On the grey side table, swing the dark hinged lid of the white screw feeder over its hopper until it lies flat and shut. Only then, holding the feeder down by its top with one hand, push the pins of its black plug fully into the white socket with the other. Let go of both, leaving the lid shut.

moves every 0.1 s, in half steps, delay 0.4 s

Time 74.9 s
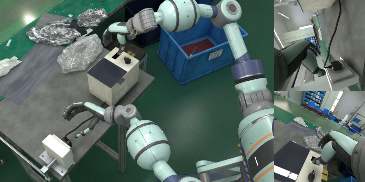C554 R485717467481598492421490561058t516510624i521583626m504583625r488583622e594687484 L453732388419542458548505412059t514491624i521417625m504417625r487417622e545708316

L504496499
L502500501
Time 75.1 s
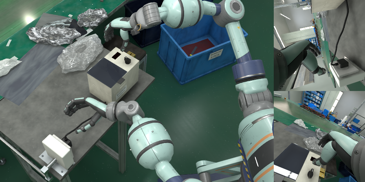C554 R487711465481598492421490561060t515509625i521584625m504584625r488584622e595685483 L455727387419543460547505412058t514490624i521417625m504417625r487417622e546702314

hold
R504498501
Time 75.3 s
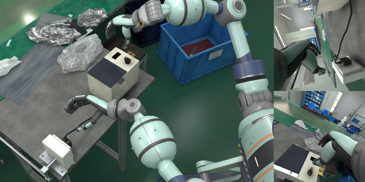C554 R488710465481598492421490561060t515509625i521584625m504584625r488584622e596684483 L456725387419543460547505412058t515490624i521417625m504417625r487417622e547700313

hold
L507498498
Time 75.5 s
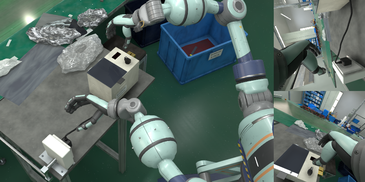C554 R488710465481598492421490561060t515509625i521584625m504584625r488584622e596684483 L455725387419543460547505412058t515490624i521417625m504417625r487417622e547700313

L507496498500502500500
L507496498
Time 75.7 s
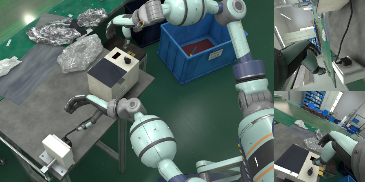C554 R488710465481598492421490561060t515509625i521584625m504584625r488584622e596684483 L455725387419543460547505412058t515490624i521417625m504417625r487417622e547700314

hold
hold
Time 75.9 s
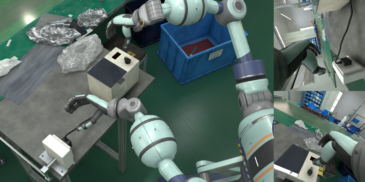C554 R488710465481598492421490561060t515509625i521584625m504584625r488584622e596684483 L456725388419543460547505412058t515490624i521417625m504417625r487417622e547700313

hold
hold
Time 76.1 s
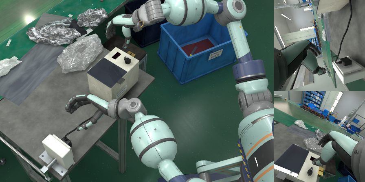C554 R488710465481598492421490561060t515509625i521584625m504584625r488584622e596684483 L456725387419543460546505411058t515490624i521417625m504417625r487417622e547699313

hold
hold
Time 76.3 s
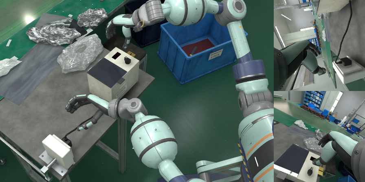C554 R488710465481598492421490561060t515509625i521584625m504584625r488584622e596684483 L456725388419543460546505411058t515490624i521417625m504417625r487417622e547699313

hold
hold
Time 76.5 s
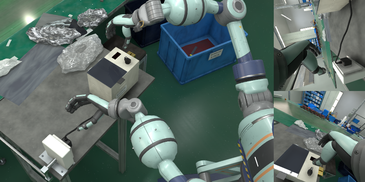C554 R488710465481598492421490561060t515509625i521584625m504584625r488584622e596684483 L456725387419543460546505411058t515490624i521417625m504417625r487417622e547699313

hold
hold
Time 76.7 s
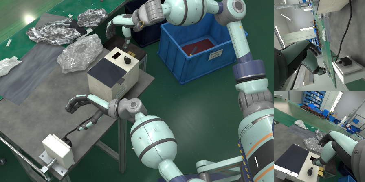C554 R488710465481598492421490561060t515509625i521584625m504584625r488584622e596684483 L456725387419543460546505411058t515490624i521417625m504417625r487417622e547699313

hold
hold
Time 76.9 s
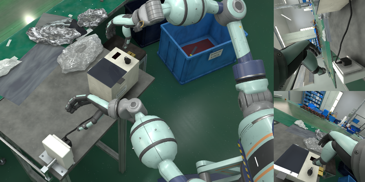C554 R488710465481598492421490561060t515509625i521584625m504584625r488584622e596684483 L456725387419543460546505411058t515490624i521417625m504417625r487417622e547699313

hold
hold
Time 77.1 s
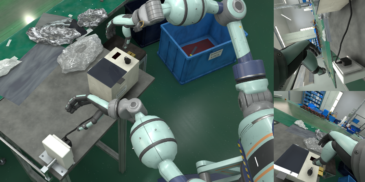C554 R488710465481598492421490561060t515509625i521584625m504584625r488584622e596684483 L456725387419543460546505411058t515490624i521417625m504417625r487417622e547699313

hold
hold
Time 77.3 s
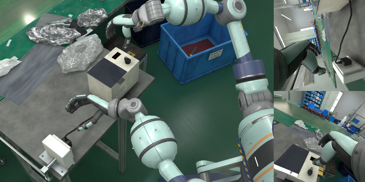C554 R488710465481598492421490561060t515509625i521584625m504584625r488584622e596684483 L456725387419543460546505411058t515490624i521417625m504417625r487417622e547699313

hold
hold
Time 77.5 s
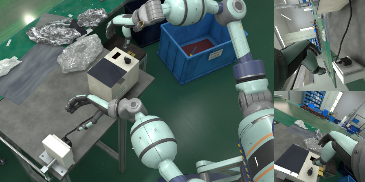C554 R488710465481598492421490561060t515509625i521584625m504584625r488584622e596684483 L456725387419543460546505411058t515490624i521417625m504417625r487417622e547699313

done
